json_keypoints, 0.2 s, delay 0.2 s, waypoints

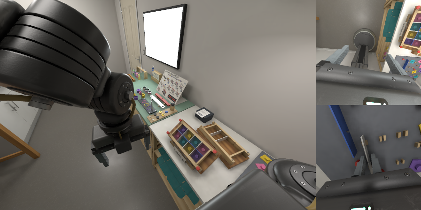R -125 -631 897, 0 0 -100, 13 -99 0, 18. L 317 -19 1284, 0 0 -100, 0 -100 0, 110. Base. Camera 130 -35 1587, 73 -32 -60, -40 -91 0
{"right": {"points": [-124.9, -631.7, 1016.7, -127.4, -612.2, 896.8, -122.4, -650.1, 896.6]}, "left": {"points": [316.6, -19.4, 1404.4, 316.5, -84.4, 1284.3, 316.5, 45.6, 1284.4]}, "base": [0.0, 0.0, 0.000]}

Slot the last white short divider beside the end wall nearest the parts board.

{"right": {"points": [-125.5, -631.4, 1017.5, -126.5, -621.4, 897.5, -123.8, -641.4, 897.5]}, "left": {"points": [316.3, -20.0, 1404.8, 316.3, -85.0, 1284.8, 316.3, 45.0, 1284.9]}}
